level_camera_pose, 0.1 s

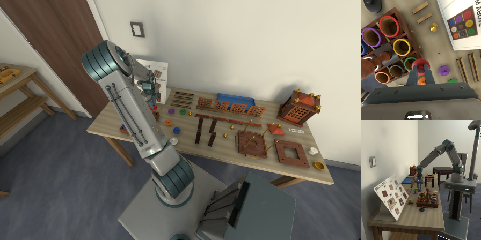R -182 634 618, 1 100 0, 58 0 81, 16. Base. Head -55 52. Camera 743, 0 79 62, 100 0 0
R454658404501600500558500581016 B500500500 E500500

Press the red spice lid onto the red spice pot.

R440659405500600500558500581000
